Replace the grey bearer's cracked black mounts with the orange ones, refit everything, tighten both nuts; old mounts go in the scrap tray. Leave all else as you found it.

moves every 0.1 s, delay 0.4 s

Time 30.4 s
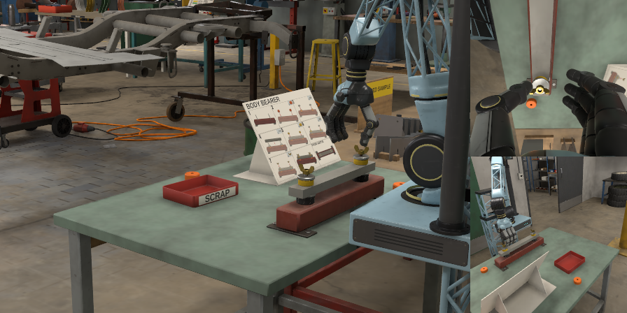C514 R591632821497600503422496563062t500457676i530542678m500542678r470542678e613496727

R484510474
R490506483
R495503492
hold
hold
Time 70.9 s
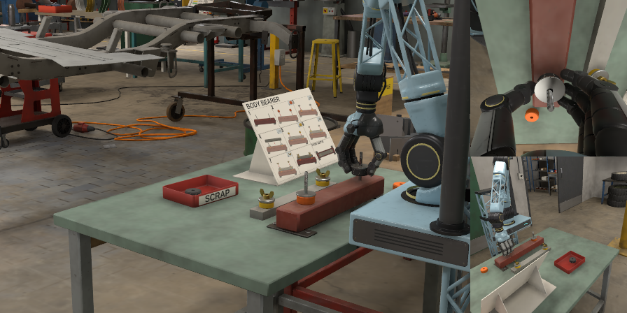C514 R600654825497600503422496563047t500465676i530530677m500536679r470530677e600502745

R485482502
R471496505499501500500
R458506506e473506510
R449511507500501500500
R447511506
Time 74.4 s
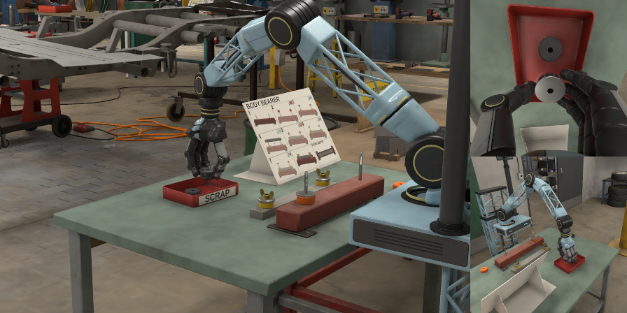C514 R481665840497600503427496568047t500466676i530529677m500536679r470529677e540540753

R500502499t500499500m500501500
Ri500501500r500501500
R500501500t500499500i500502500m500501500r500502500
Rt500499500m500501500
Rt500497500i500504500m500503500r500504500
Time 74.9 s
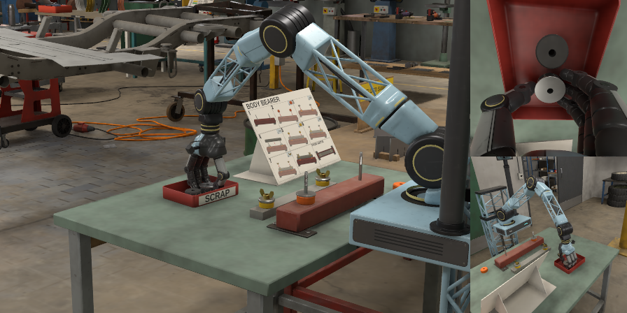C514 R481676840497600503427496568048t500465676i530529677m500537679r470529677e537546756

Rt500492499i500509500m500506499r500509500
Rt500490500i500510501r500510501
Rt500490500m500502500
Rt500496501m500499500
Ri500502500r500502500
hold
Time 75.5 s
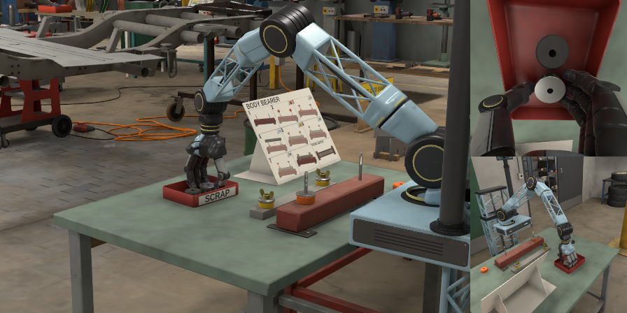C514 R481676840497600503427496568058t500460675i530535677m500542679r470535677e537546756

hold
R499495500e498499496
R498491500t500502500i500498500m500498500r500498500
R498492499t500505500i500495500m500494500r500495500
R500496500t500509500i500491500m500491500r500491500
Rt500511500i500489500m500489500r500489500
Rt500512500i500489500m500489500r500489500
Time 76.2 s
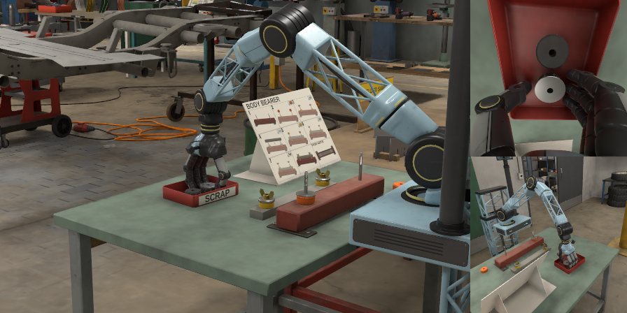C514 R481676840497600503427496568064t500455676i530541678m500542678r470541678e537546755

Rt500502499i500501500m500498499r500501500
Rt500503498i500503499m500496498r500503499
hold
Rt500508498i500497499m500490498r500497499
Rt500508499
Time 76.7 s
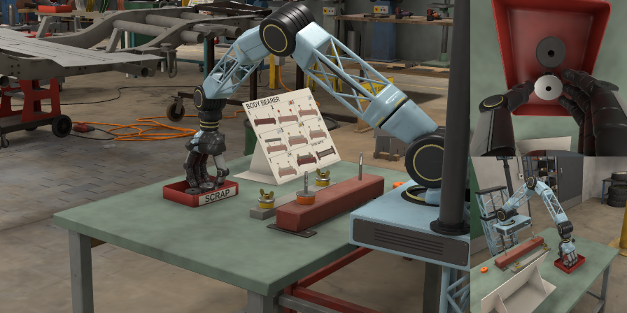C514 R481673839497600503427496568052t500461677i530531678m500537679r470531678e537545754

hold
hold
hold
R500485500
R501471500
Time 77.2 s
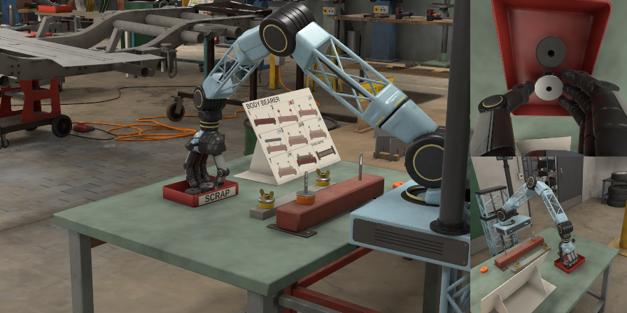C514 R481673839497600503427496568052t500462676i530531677m500537679r470531677e537545754

R507462501
R516464502
R531471504500499500500
R545480504
R553490505e524478499
R555496506e523482500
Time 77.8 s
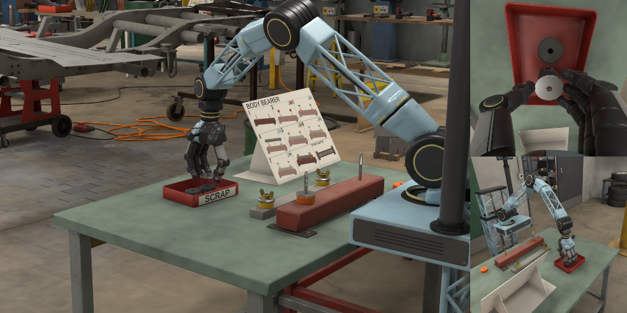C514 R482664840497600503427496568052t500462676i530529677m500538679r470529677e540540753

R556500505499499499500e523483503
R557500506e524483504
R557500506e524484504
R556500505e524486504
R556499505500499500500e524487505
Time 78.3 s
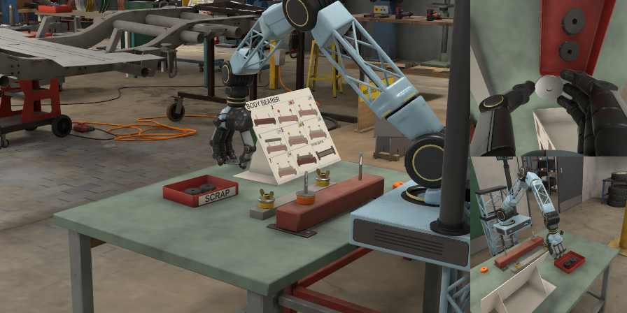C514 R504655842497600503427495568052t500462676i530529677m500538679r470529677e553527751

R556499506
R557500506
R557500506500500499500
R556500506500499499500
R556499506
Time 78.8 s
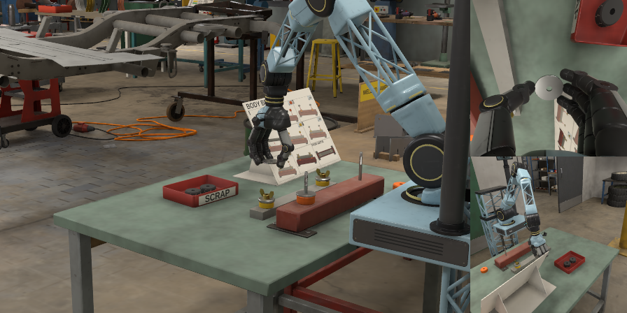C514 R534655846496600503425495566052t500462676i530529677m500538679r470529677e566519754

R557500505
R556499505
R556500506500499499500
R556500506e518498509
R556500506e518498510
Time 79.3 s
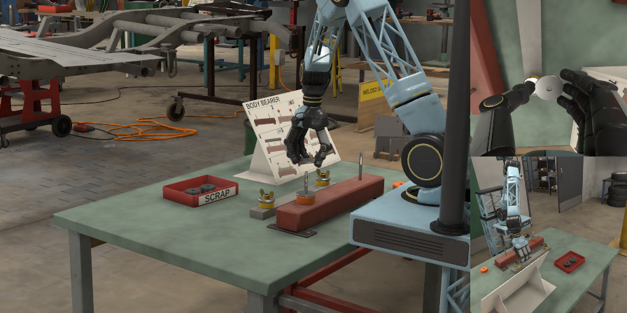C514 R564655849497600503424495565052t500462676i530529677m500538679r470529677e579514758

R556499506500499500500e519499511
R557500506
R557500505
R556500505
R555500505
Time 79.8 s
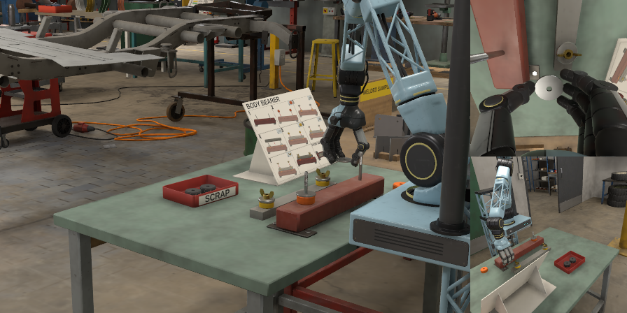C514 R594655853497600503424496564052t500462676i530529677m500538679r470529677e591511762

R550501505500499499500
R544502505
R535507504
R526512503e503509515
R514514501e497509513
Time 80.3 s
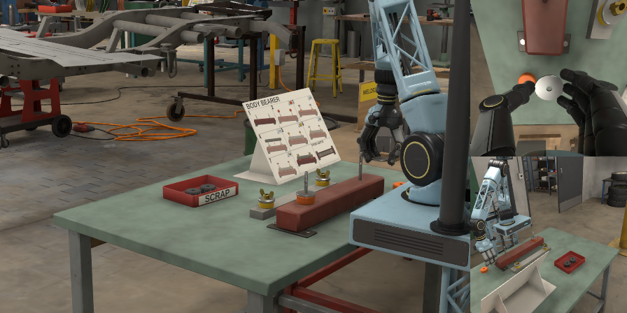C514 R624655856497600503423496564052t500462676i530529677m500538679r470529677e602511769

R506511500e498506509
R502506500e499503505
hold
R499500500
hold
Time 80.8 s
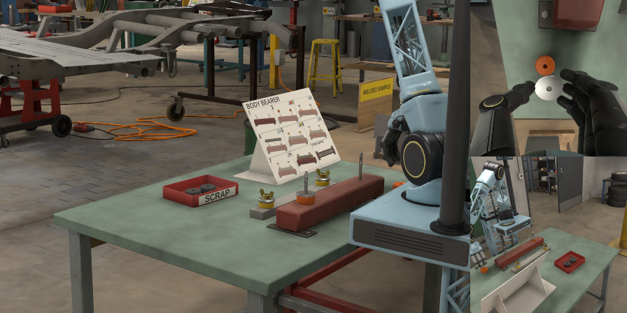C514 R641660858497600502422496563052t500462676i530529677m500538679r470529677e607515777

hold
hold
R497507493
R494515487
R493524484
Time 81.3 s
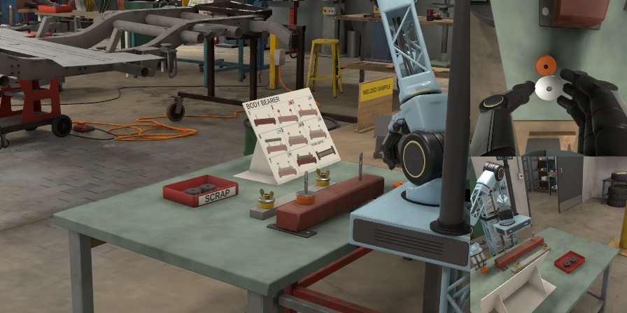C514 R641661858497600503422496563052t500462676i530529677m500538679r470529677e606516778

R494528485e495508509
R497523490e494509510
R498515497t500504499m500493499e497506508
R500507499t500501500m500498500e500503505
Rt500499500m500501500e500501502
